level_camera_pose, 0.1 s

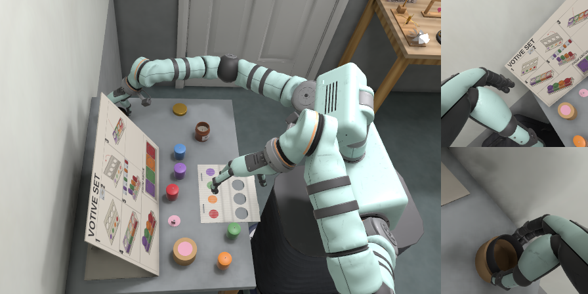R -219 1042 855, 0 100 0, -99 0 -14, 53, tips 13 6 105, 18 72 106, 3 71 105. L 121 687 404, 0 100 0, 99 0 14, 81, tips 13 10 103, 18 -89 104, 3 -90 105. Camera 1881, 10 81 58, 99 -12 0
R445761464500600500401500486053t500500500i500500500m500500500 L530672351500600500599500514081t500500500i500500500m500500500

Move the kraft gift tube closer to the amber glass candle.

R445760464500600500401500486039t501508500i500497500m500501499
